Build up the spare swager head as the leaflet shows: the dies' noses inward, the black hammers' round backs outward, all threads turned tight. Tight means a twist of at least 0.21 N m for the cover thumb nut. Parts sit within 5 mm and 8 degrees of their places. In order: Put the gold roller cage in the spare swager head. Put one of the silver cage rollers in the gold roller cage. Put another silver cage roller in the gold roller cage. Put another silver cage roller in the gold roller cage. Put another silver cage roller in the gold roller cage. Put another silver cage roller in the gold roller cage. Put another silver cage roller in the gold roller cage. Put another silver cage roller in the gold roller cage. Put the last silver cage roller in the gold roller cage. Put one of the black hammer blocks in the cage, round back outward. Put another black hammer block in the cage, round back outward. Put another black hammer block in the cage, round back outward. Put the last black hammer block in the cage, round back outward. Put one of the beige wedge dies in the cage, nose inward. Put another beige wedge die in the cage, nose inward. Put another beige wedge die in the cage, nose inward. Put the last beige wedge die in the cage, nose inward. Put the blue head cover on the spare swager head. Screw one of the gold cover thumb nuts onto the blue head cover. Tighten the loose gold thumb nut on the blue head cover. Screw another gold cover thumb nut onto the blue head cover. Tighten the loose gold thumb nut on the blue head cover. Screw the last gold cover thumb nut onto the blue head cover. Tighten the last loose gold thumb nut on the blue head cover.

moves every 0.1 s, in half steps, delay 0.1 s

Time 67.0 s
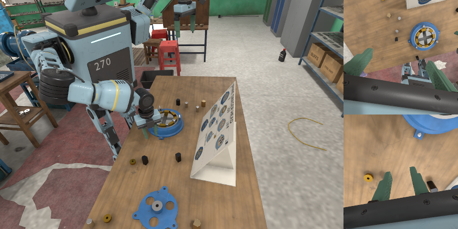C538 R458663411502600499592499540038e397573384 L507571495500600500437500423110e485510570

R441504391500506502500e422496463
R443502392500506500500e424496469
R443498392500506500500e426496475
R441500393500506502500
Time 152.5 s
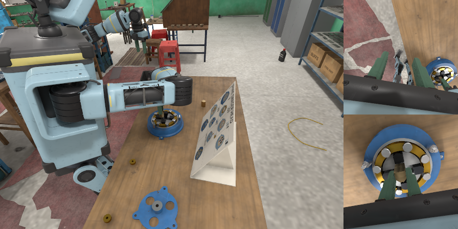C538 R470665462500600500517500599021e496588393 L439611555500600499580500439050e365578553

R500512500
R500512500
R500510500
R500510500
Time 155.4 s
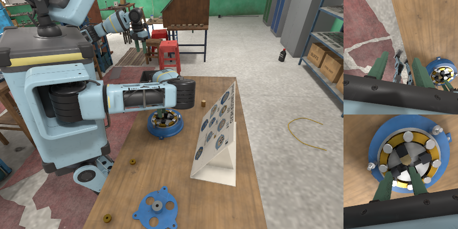C538 R473664455501600500547499588041e498588388 L438612555500600499580500439050e365578553

R525496426500580502500
R525500426498578500500
R525500426498578500500
R527500424500580500500
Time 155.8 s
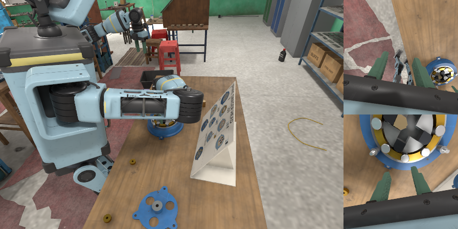C538 R478663439500600500589500546042e501589371 L438611555500600499580500439050e365578553

R527500424500578500500e501496418
R525502426500578500500
R525500426500578500500
R525500426498578502500
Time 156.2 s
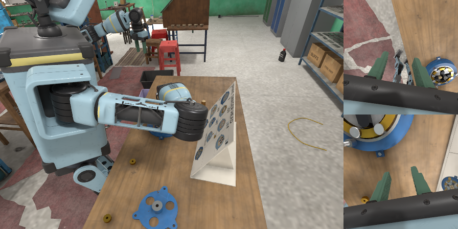C538 R484664422500600501599500488042e502588352 L439611555500600499580500439050e365578553

R527500426498578500500
R527502424500578500500
R525500426500578500500e475488422
R525500426500578500500
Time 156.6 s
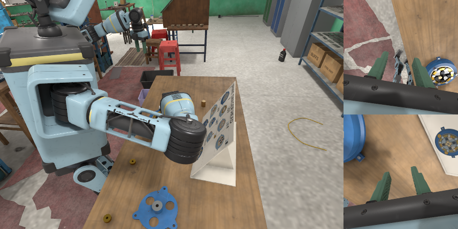C538 R489663406500600500576500435042e498589334 L439611555500600499580500439050e365578553

R525500426500578500500
R525502424498578500500
R525500426498578500500
R527500426500576500500
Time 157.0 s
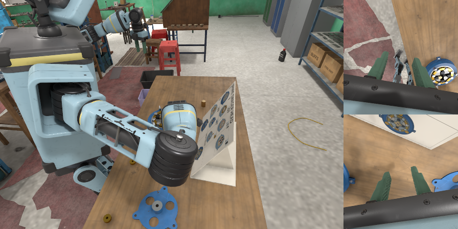C538 R495663389500600500526500404042e490586318 L438611555500600499580500439050e365578553

R527500426500572500500
R525500426500560500500
R525500426500536500500
R525502426
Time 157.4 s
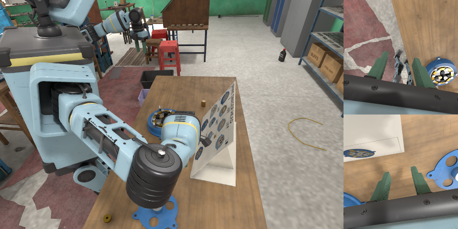C538 R500663373500600500477500403042e481583305 L439611555500600499580500439050e365578553

R527502426
R529500426
R531502428
R533504430
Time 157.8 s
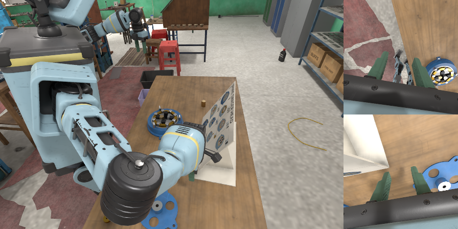C538 R506663356500600500475500403042e472579296 L438611555500600499580500439050e365578553

R537506430
R539506434
R543508436
R545510438
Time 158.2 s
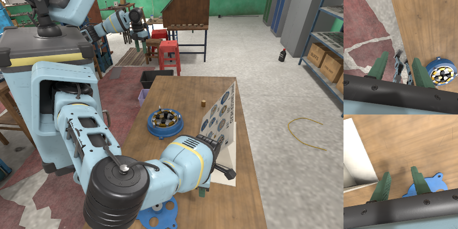C538 R514665341500600500476500403042e467576292 L438611555500600499580500439050e365578553

R547512438
R549512438
R549510438
R547510440
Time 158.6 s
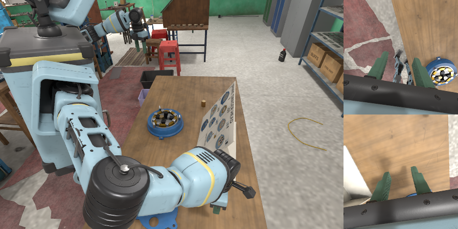C538 R525667327500600500476500403042e467576292 L438611555500600499580500439050e365578553

R547512440500500500500
R547512440
R549510438
R549510440
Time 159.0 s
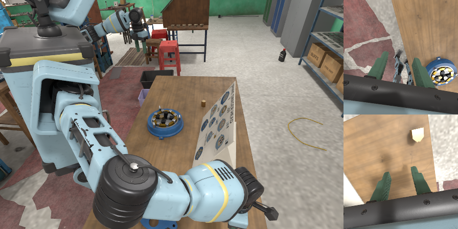C538 R535670314500600500476500403042e470578294 L439611555500600500580500439050e365578553

R547512440e530514526
R545512442e536512532
R540508454e526514528
R526506468
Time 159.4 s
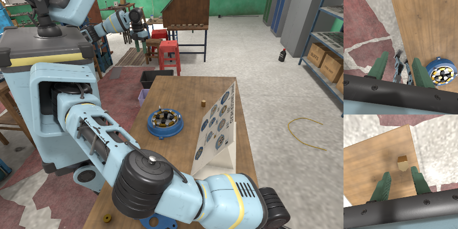C538 R545672301500600500476500403042e476581300 L439611555500600500580500439050e365578553

R510504482
R504500494
hold
hold
R490510510500504500500
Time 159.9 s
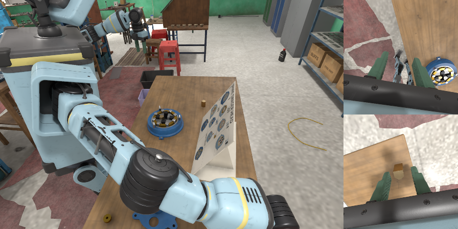C538 R548672298500600500476500403042e479583303 L438611555500600500580500439050e365578553

R482520518500506500500
R486532512500506500500
R496538504
R500526502
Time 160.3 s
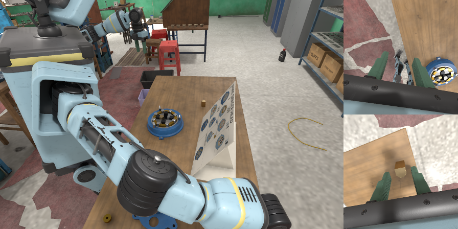C538 R545676300500600500472500404042e478584302 L438611555500600500580500439050e365578553

R500508500
hold
R500500500500500500460
R500500500500500500460
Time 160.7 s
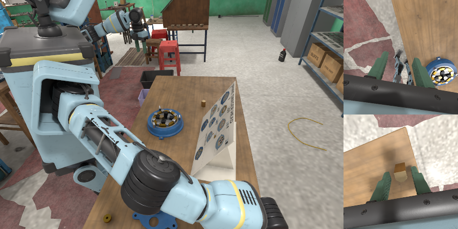C538 R545680300500600500472500404042e479585303 L439611555500600500580500439050e365578553

R500500500500498500462
hold
R500500500500500500500
hold
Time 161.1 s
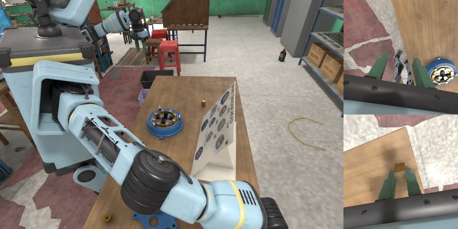C538 R545680300500600500472500404021e479585303 L438611555500600500580500439050e365578553

hold
R500482500
R496464506
R480452532
R459452560500498500500
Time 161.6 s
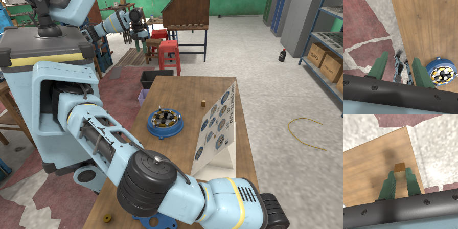C538 R544675301500600500472500404021e478584302 L439611555500600500580500439050e365578553

R443462585
R435474597500498502500
R431480603500498502500
R431480605
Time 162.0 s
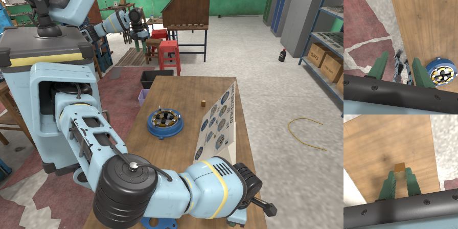C538 R532668320500600500474500403021e470578294 L438611555500600499580500439050e365578553

R429480603500498500500
R429480603500496500500
R431482603
R431484605502498502500
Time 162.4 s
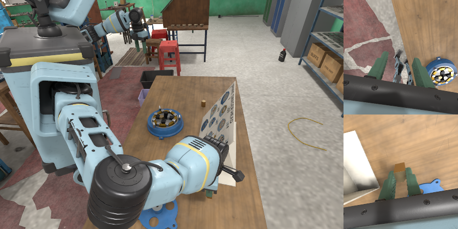C538 R517663343501600499476500403021e468576293 L438611555500600500580500439050e365578553

R431482605502498502500
R431480603e538510534
R431480603500498500500
R433482603500498500500
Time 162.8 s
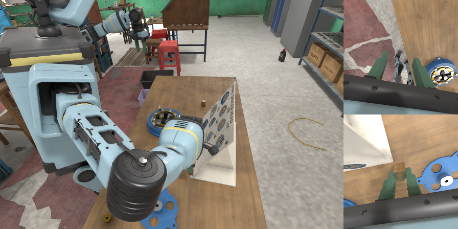C538 R502659366501600500477500403021e474579298 L439611555500600500580500439050e365578553

R435486607500498502500
R445486612
R455490616500498502500e569524603
R467494620500496500500e565522615
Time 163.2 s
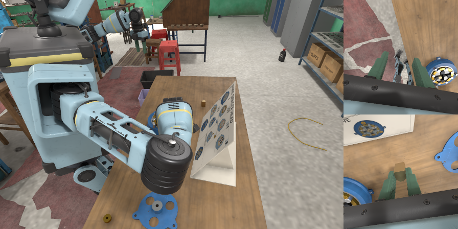C538 R489657390500600500478500402021e487584312 L439611555500600500580500439050e365578553

R477496624e555522624
R481498624502498500500e541520626
R483498624
R483498624502498500500
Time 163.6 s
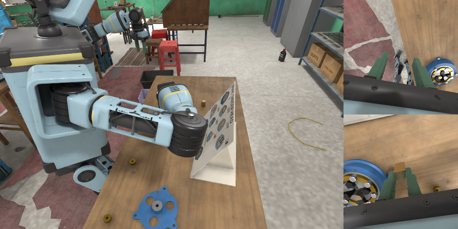C538 R484656417500600500480500402021e499588339 L439611555500600500580500439050e365578553

R483498624
R483500624500498500500
R483502622500496500500e489504622
R485506612
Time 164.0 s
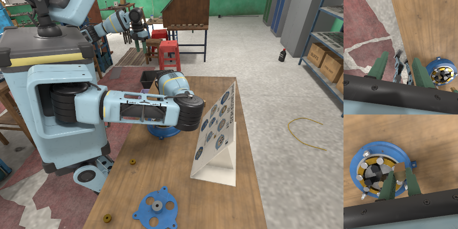C538 R481656444500600499482499402021e501592367 L439611555500600500580500439050e365578553

R489518586502498500500
R492530556502498500500
R498530526
R500522506
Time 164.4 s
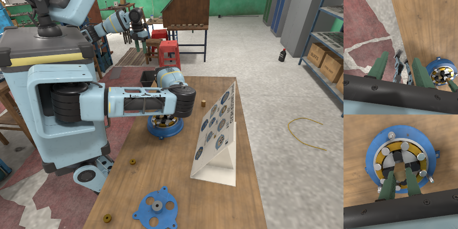C538 R479661460500600499484499401021e497594386 L438611555500600500580500439050e365578553

hold
R502502498
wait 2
R500500500
R498502500
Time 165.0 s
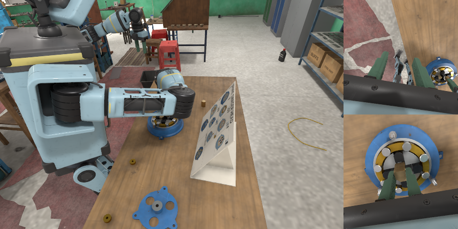C538 R479663461500600500484500401021e496596387 L439611555500600500580500439050e365578553

R496506500
R498508500
R500510500
R500510500
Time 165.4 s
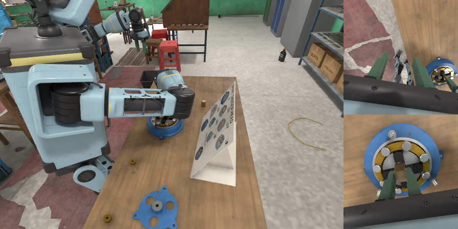C538 R479664461500600500484500401021e496597387 L438611555500600499580500439050e365578553

R500510500
R500510500
R500512500
R500510500
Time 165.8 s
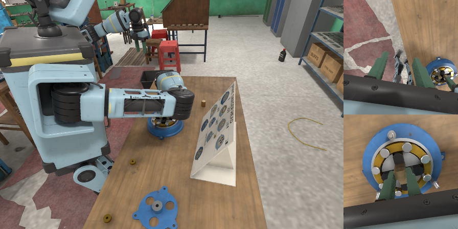C538 R479667460500600500484500401021e495598387 L439611555500600500580500439050e365578553

R500510500
R500510500
R500510500
R500510500
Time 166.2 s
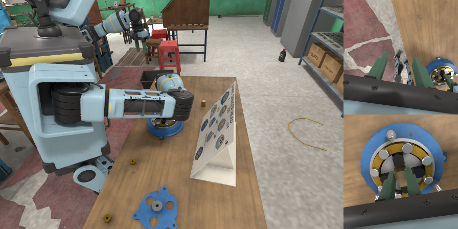C538 R479669461500600500484500401021e495599387 L439611555500600500580500439050e365578553

R500512500
R500512500
R500510500
R500510500
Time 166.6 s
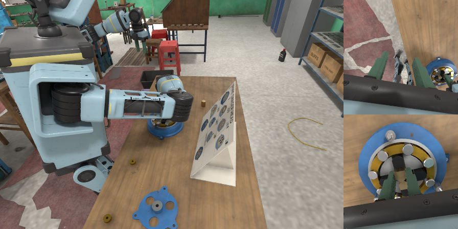C538 R479672461500600500484500401021e494601388 L439611555500600500580500439050e365578553

R500510500
R500510500
R500506500
R500506500500500500510
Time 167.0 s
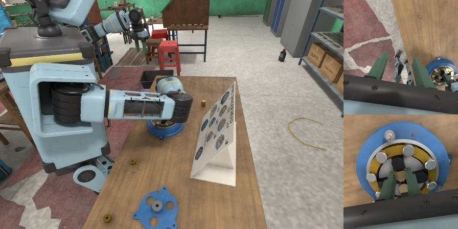C538 R479674461500600500484500401021e494602388 L439611555500600500580500439050e365578553

R500502500500500500508
R498500500
hold
hold
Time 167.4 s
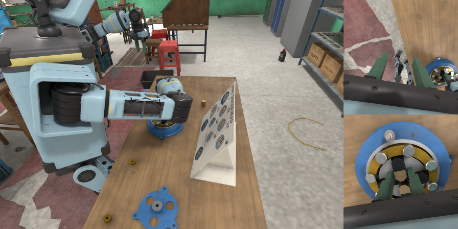C538 R479675461500600500484500401029e494602388 L438611555500600500580500439050e365578553

hold
R500476500
R502452498
R512446484
R520454468500500500513
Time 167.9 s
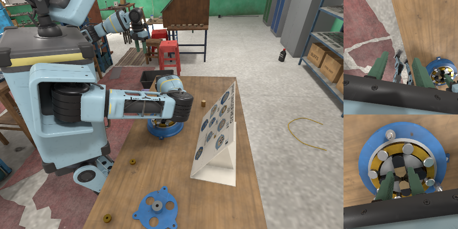C538 R479670461500600500484500401029e495600387 L439611555500600499580500439050e365578553

R526464456
R530474450
R530482450
R528486456
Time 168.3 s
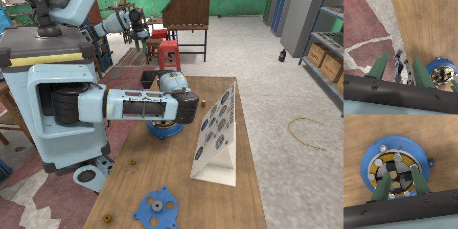C538 R484662452500600500484500401042e499595377 L439611555500600499580500439050e365578553

R518492474
R506498492
hold
hold
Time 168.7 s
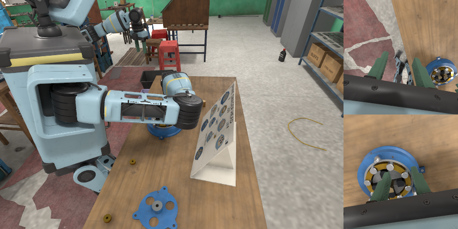C538 R487660445500600500484500401042e500594371 L439611555500600500580500439050e365578553

hold
hold
B501502496
B502506490
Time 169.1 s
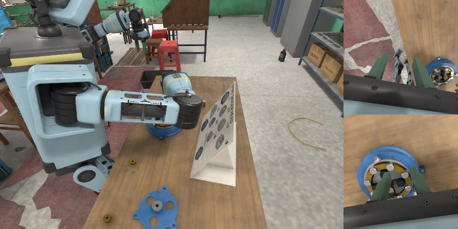C538 R487660445500600500484500401042e500594371 L439611555500600500580500439050e365578553

B503510483
R500500502 B504513477
B506516470
B507520463
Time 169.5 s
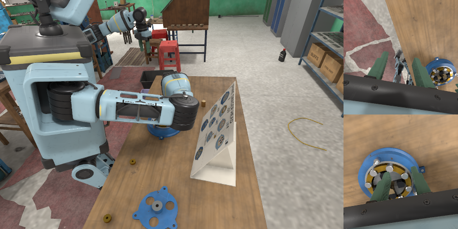C538 R488660444500600500478500402042e497594370 L445611556500600500576500435050e371578558

B508524457
B509526452
B511529448
B512531444
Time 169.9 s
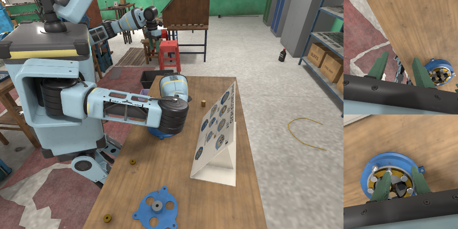C538 R489660442500600500465500406042e489594366 L462611558500600500566500425050e388578569

B513533439
B513534436
B513536434
B514537432
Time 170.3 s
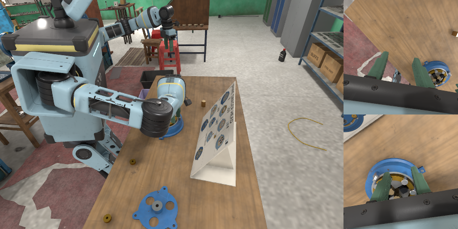C538 R491660437500600500448500415042e477594364 L486611557500600500551500414050e414578581

B515537431
B515537431
B514537432
B514537432
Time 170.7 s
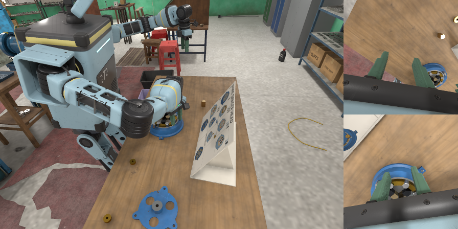C538 R491660433500600500431500427042e462594363 L512611551500600500532500405050e446578589

B514536434
B513534437
B512532440
B511530444
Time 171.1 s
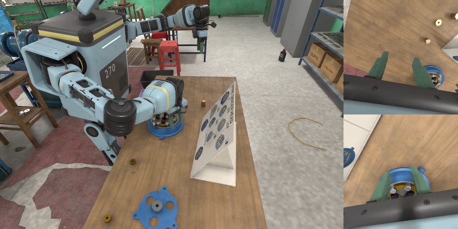C538 R491660428500600500418500442042e448594366 L534612540499600500513500401050e478578591

B510528449
B509526454
B508523459
B507519465
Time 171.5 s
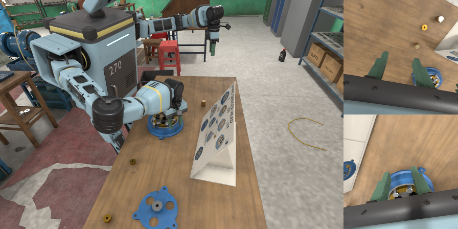C538 R490660425500600500411500455042e438594370 L549611529499600500498500400050e503578587

B506516471
B504512477
B503508484
B501504492
